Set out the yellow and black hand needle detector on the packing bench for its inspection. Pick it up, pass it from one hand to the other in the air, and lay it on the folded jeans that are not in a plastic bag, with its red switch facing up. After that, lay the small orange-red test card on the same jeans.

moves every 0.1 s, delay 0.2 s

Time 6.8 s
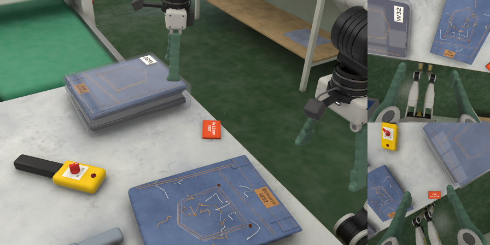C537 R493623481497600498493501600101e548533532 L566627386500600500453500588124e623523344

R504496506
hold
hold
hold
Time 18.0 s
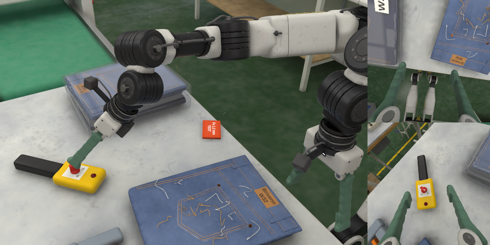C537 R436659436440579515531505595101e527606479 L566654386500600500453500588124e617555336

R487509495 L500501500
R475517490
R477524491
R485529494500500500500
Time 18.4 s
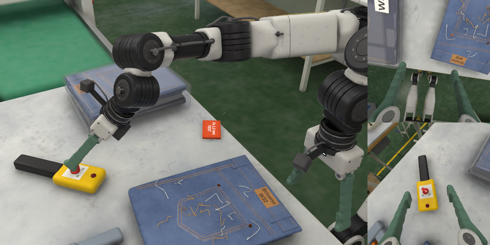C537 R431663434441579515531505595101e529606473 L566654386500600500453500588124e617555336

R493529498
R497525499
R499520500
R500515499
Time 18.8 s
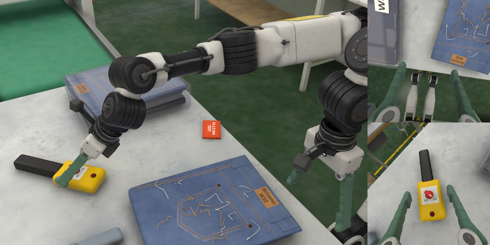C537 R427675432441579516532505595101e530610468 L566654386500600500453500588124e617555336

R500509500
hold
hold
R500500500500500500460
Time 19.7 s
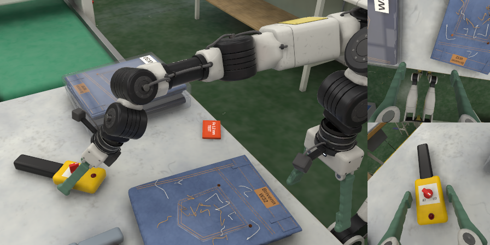C537 R427679432441579516532505595086e530613469 L566654386500600500453500588124e617555336

R500500500500500500490
R500500500500500500490
R500500500500500500490
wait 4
R500489500
R501476499500498500500
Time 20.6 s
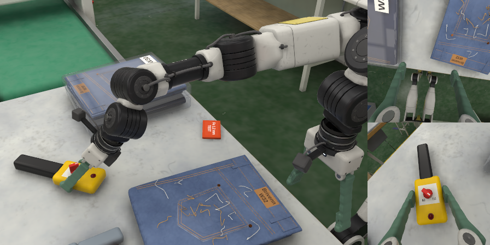C537 R427679432441579516532505595075e530613469 L566654386500600500453500588124e617555336

R504467497500493500500
R509466496500488500500
R512471496500484500500
R514478495500482500500
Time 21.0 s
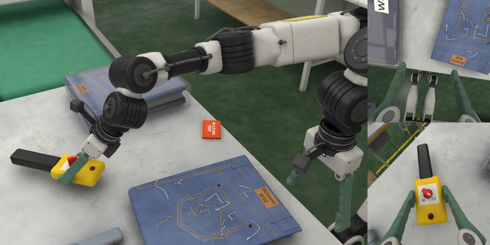C537 R428669431440579511524505597075e528609476 L566654386500600500453500588124e617555336

R516483494500482500500e494498537
R517484493500481500500
R519485493500481499500
R520487493500482499500
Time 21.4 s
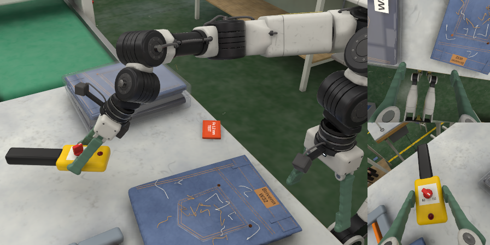C537 R435659429438579495498505600075e525608492 L566654386500600500453500588124e617555336

R520489492500482500500
R521489492499481500500e500497525
R522489492499481500500e501491527
R522490492499481500500e502489526
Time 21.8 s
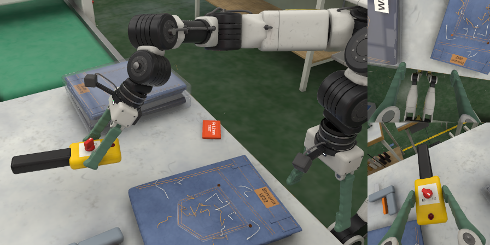C537 R443654426443579478470505595075e525609503 L566654386500600500453500588124e617555336

R523492492500481500500e502492521
R523492492500481500500e502496518 L499499500500499500495
R523492492500481500500 L491493498502494499500
R523492492499481499500 L483486496505489498492
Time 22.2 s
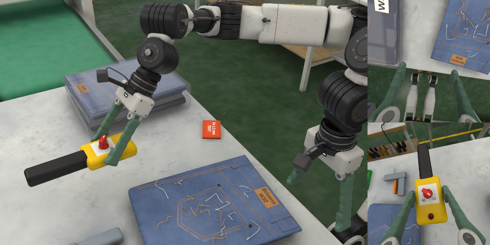C537 R453650422451579463445505583075e526605513 L566654386500600500453500588124e617555336

R522492493499482499500 L482485496506486498500
R523492492500482500500 L484487496507484498496
R523492492500482500500e502491508 L485488497507483498500
R523492493499481500500e502488509 L485487497507483498495
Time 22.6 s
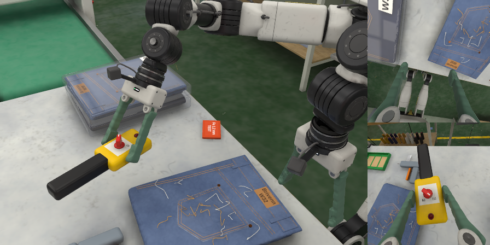C537 R463647419464579450424506564075e527605517 L559649384502600508439495579113e617556335

R523492493499481500500e502486507 L485487497507484498500
R523492494500482500500e502487504 L485488497507484498496e501502495
R523492493500482500500e501489501 L485489496507483498500e501502495
R523492493499482500500e500486500 L485487496507483498495
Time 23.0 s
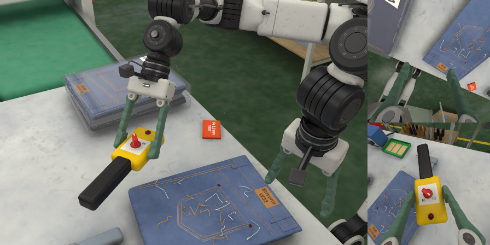C537 R473644416479579442409505540075e527599519 L552643383502598519421490560104e616558333

R523492494499482500500e500487498 L485487497507484498500
R523492494500482500500e501488494 L484487497507484499495
R523494494500481500500e500487492 L485489497507483498500
R523494494500482500500e502486491 L485488497507483498496
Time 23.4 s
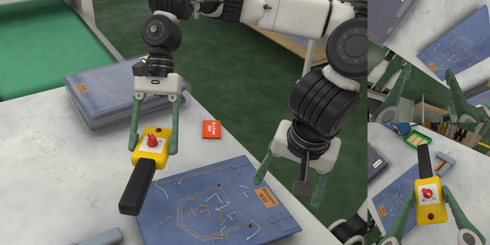C537 R483641413496578438401505513075e528594518 L546637381499596529408488537095e616560330

R523490493499482500500e502484489 L484485497507483499500
R524493494500482500500e502484485 L485488497507484498495
R524495494500482500500e502485484 L484488496507484498500
R523496494500482500500e502484484 L483489497507483498496
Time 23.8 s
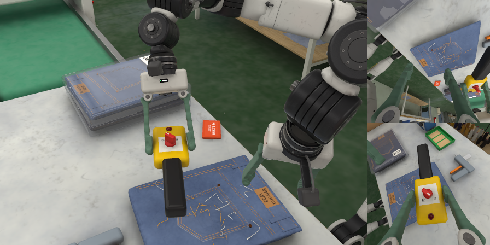C537 R494638410513579440401505485075e528587513 L539632380493592539401488511086e616563328

R526499493500482499500e501487483 L483488497507483498500
R528504492500484499500e500493486 L484489498507484498500
R519509495500490500500 L483489498507484499500
R507509499 L482491499507483499500
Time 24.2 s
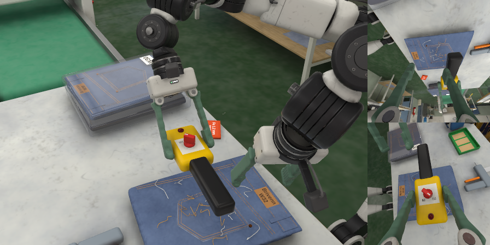C537 R505638407530579446409506459075e529582506 L532627379486588546401493484080e615566326

R500505501 L480497502507483498500
L481503505506484498497
L487506507504490499497
L494507506502496500497
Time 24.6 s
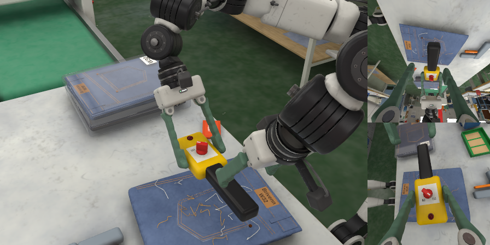C537 R508641406533579448412506453075e528583506 L523625379477584550408499460080e613571325

L498505504
L500502501500499501500
L500500500
hold
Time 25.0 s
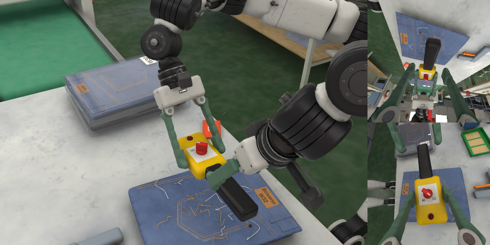C537 R508641406532579448412506454075e529583506 L521627381474582550411501454077e613574324

hold
hold
L496510508
L491520516501500499500
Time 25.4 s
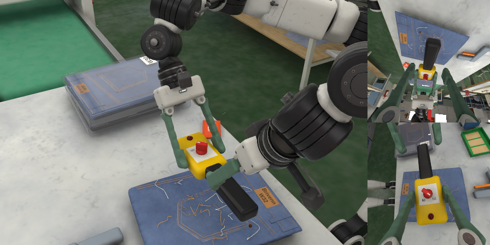C537 R508641406532579448412506454075e528583506 L521627381473582550412500453077e613574323

L490524518
L492522515
L495518511
R501499500 L497513508
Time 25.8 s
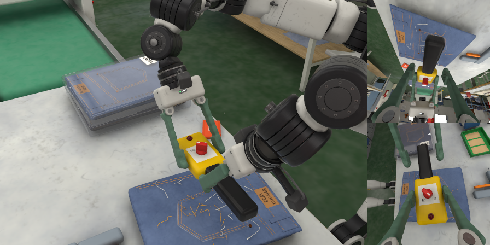C537 R508641406533579448412506454075e528583506 L517636388474582551412502453077e608579327

L498507504
hold
L500500500
L501499500500500500460
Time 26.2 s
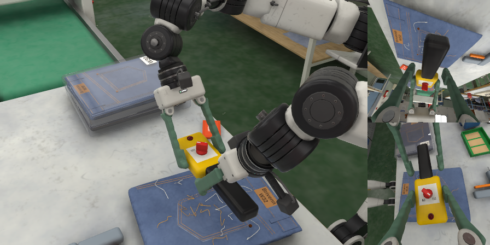C537 R508641406532579448412506454075e528583506 L516640390474582551412501453077e607581328

L500499500500500500460
L500499500500500500460
L500500500500500500460
L500500500500500500460
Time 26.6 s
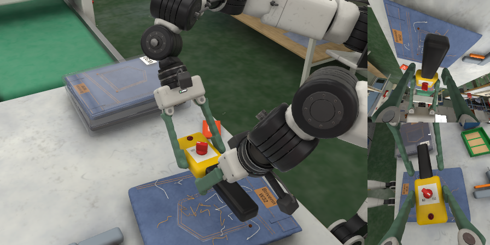C537 R508641406532579448412506454075e528583506 L516640390474582551412501453065e607581328

L500500500500500500460
L500500500500500500460
R500499500499499500500
hold
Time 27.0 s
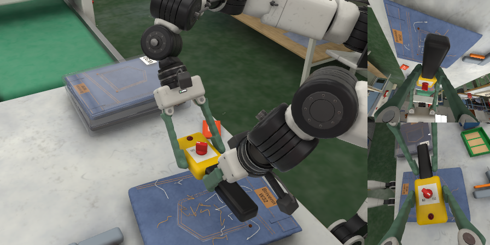C537 R508641406532579448412506454075e528583506 L516640390474582551412501453039e607581328

hold
hold
R501500500500500500530
hold
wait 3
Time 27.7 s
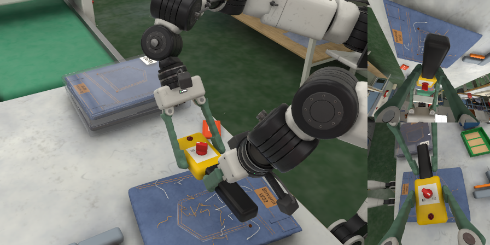C537 R508641406532579448412505454078e528583506 L516640390474582551412502453039e607581328

hold
R500500500
hold
hold
hold
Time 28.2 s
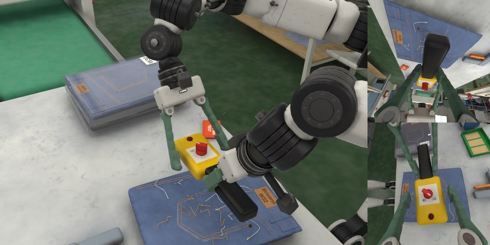C537 R508641406532579448412505453105e528583506 L516640390475582551412502453039e607581329

R494486509e504486503
R489474520e508475506
R489473531e508479516
R494482539501502500500e509484528 L501500501500499500500
R501500544503506501500e509495544 L499507504500494500500
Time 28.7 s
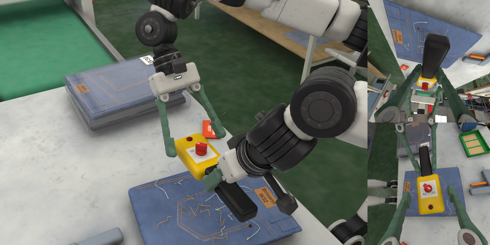C537 R505633414532579447412505454105e531576510 L516640390475582551412502453039e607581329

R507515545504508502500e508510553 L498514508500489501500
R511523545504509502500e510517554 L498517509500486501500
R511524544504510501500 L498516508501484500500
R511523544504510501500 L498514507501484501500
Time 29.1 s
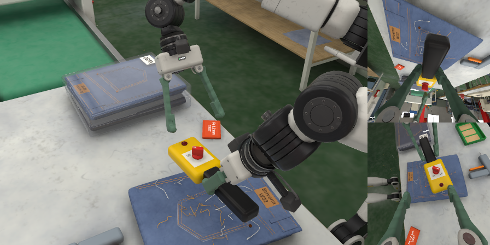C537 R507637433524582448407505464105e535579532 L515646393467583546420501441039e607586325

R511524544505509502495 L498514506500484501500
R511523544505509502500 L499516506500484501500
R511523544505510501489 L499516506501484501500
R511524545505510501500 L499516505501484501500
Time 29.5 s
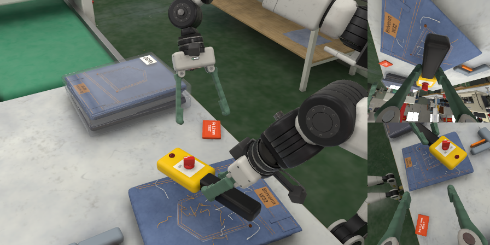C537 R512647452514586450402504479101e543587551 L514653396456582536437500422039e607592323

R511524544505510502495 L499516504500484500500
R511524544505510502500 L499517504500484500500
R510527542505509501494 L499517504500485501500
R508534532504508501500 L500517502500490501500
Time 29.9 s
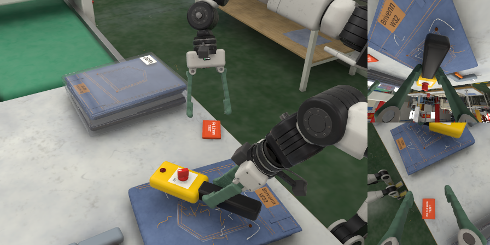C537 R517658472504589455400502495089e554596567 L514660398448582524459500409039e605596326

R505539520504507501500 L500517500500496500500
R502530509503505501500 L500516500500499500500
R500517503 L500512500
R501507501
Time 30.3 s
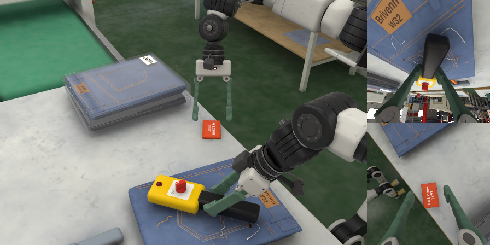C537 R519672482498591459400500506083e560602574 L514668398446582519468500405039e603601328

L501504500
hold
hold
hold
hold
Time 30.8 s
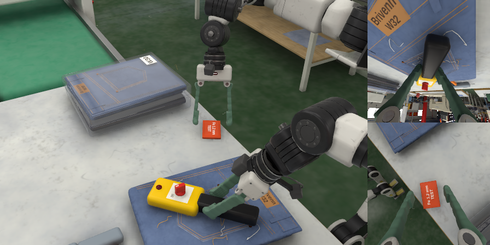C537 R519674482498591459400500506083e561603574 L513668398445581519468500405039e603601328

R499500499
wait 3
L501504500500500500529
hold
hold
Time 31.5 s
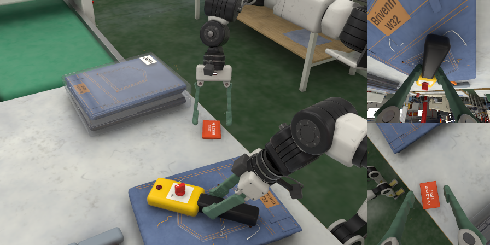C537 R519674482498591459400500506083e560603574 L513668398445581519468500405039e603601328

hold
hold
hold
L502493499
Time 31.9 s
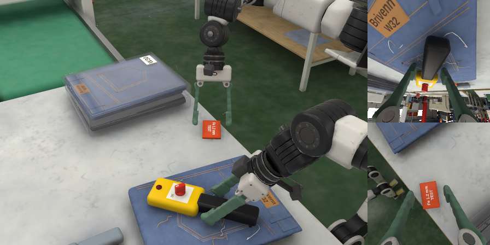C537 R519674482498591459400500506083e560603574 L514669398445581519468500405068e603602328

L505481498
L510470497
L514463495
L517462491
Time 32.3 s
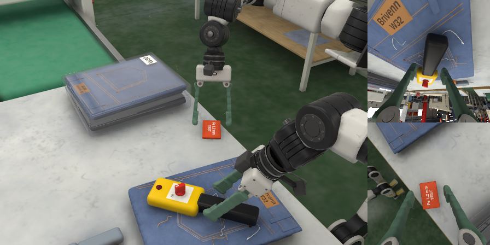C537 R519674482498591459400500506083e560603574 L516662397445581519468500405068e605597326

L520464488
L522468486e515476485
L523473486e518473484
L517481489e515474490
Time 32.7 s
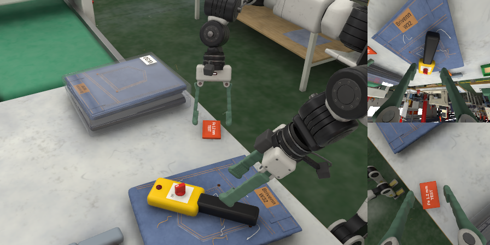C537 R519674482498591459400500506083e560603574 L525646393444581519468500405068e610588320

L508492495
hold
R499501500
hold
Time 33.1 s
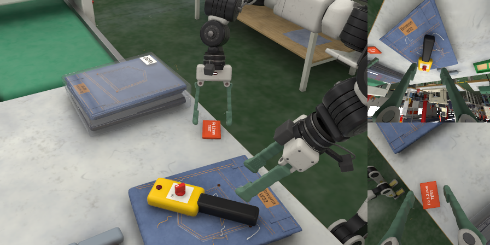C537 R519674482498591459400500506083e560603574 L529641390445581519468500405068e614581317

R500503500
R500510501
R500515501
R500514501
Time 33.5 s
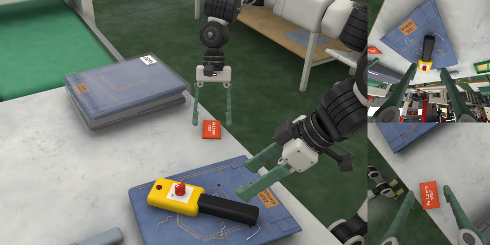C537 R519676482498591459400500506083e560603574 L529641390445581519468500405068e614581317

R500509500
hold
hold
hold
